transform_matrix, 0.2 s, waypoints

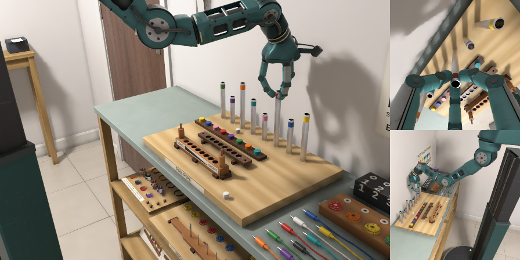R 539 -317 192, 0 0 -100, -99 15 0, 13, tips 0 -14 152, 13 8 152, -13 7 152. Base. Camera -360 -800 573, 67 60 -44, 65 -76 -5
matrix: -0.151 -0.989 0.000 0.539 -0.989 0.151 0.000 -0.317 0.000 -0.001 -1.000 0.192; gripper: 0.013; thumb: 0.000 -0.014 0.152; index: 0.013 0.008 0.152; middle: -0.013 0.007 0.152
base: 0.000 0.000 0.000

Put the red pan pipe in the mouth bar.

matrix: -0.151 -0.989 0.001 0.539 -0.989 0.151 -0.001 -0.317 0.001 -0.001 -1.000 0.192; gripper: 0.020; thumb: 0.000 0.017 0.131; index: -0.023 -0.013 0.120; middle: 0.022 -0.013 0.120
